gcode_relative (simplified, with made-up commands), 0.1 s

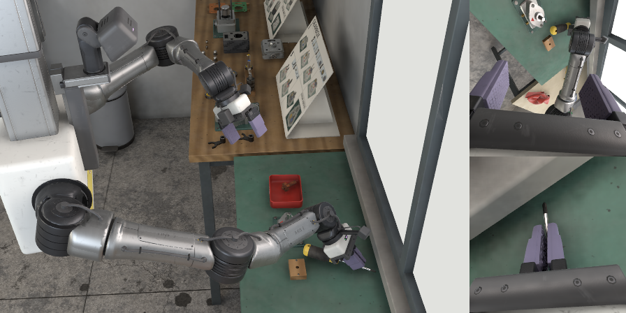R 757 -211 28, 55 -38 -74, -56 -83 1, 5. L 519 64 310, 37 -40 -84, 59 -60 55, 94. Base. Camera 249 -1225 1280, 14 77 -62, 98 -21 -4

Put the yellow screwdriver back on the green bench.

T1 G91 G1 X1.0 Y-0.7 Z0.1 A0.0 B0.0 C0.0 S30.0
